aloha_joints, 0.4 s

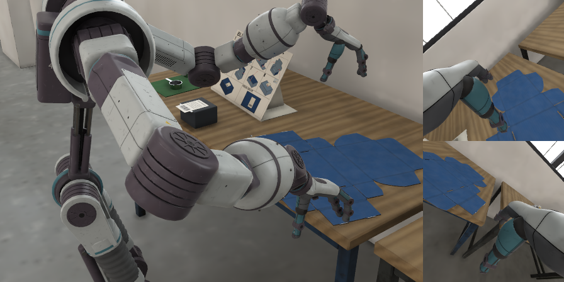R joints 14 86 -38 126 25 -38 61, 493 -408 916, 9 -2 -100, 99 14 9, 119, tips 21 -14 152, 30 130 154, 6 130 155. L joints 63 14 -36 91 21 -96 35, 809 41 1125, 0 0 -100, -100 0 0, 119, tips 22 14 152, 30 -130 154, 6 -130 154. Torso joints 556. Base. Camera -107 -1374 1741, 27 84 -47, 95 -31 -2
[1.101, 0.247, -0.629, 1.594, 0.365, -1.681, 0.616, 1.00, 0.022, 0.014, 0.152, 0.030, -0.130, 0.154, 0.006, -0.130, 0.154, 0.249, 1.506, -0.660, 2.203, 0.429, -0.660, 1.068, 1.00, 0.021, -0.014, 0.152, 0.030, 0.130, 0.154, 0.006, 0.130, 0.155, 0.556, 0.000, 0.000, 0.000]

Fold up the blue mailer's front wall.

[1.103, 0.247, -0.628, 1.595, 0.365, -1.682, 0.616, 1.00, 0.022, 0.014, 0.152, 0.030, -0.130, 0.154, 0.006, -0.130, 0.154, 0.235, 1.313, -0.701, 2.196, 0.177, -0.732, 1.110, 1.00, 0.021, -0.014, 0.152, 0.030, 0.130, 0.154, 0.006, 0.130, 0.155, 0.556, 0.000, 0.000, 0.000]
